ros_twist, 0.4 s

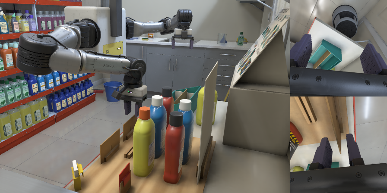R 347 -327 96, 0 0 -100, -100 -1 0, 30. L 369 320 268, 0 0 -100, 91 42 0, 94. Camera 716 -1134 461, -35 88 -32, 93 37 2

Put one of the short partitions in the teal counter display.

right_twist: {linear: {x: -0.001, y: 0.000, z: -0.063}, angular: {x: -0.02, y: 0.00, z: 0.00}}
right_gripper: {position: 0.000}
left_twist: {linear: {x: 0.000, y: 0.000, z: 0.000}, angular: {x: 0.00, y: 0.00, z: 0.00}}
left_gripper: {position: 0.094}
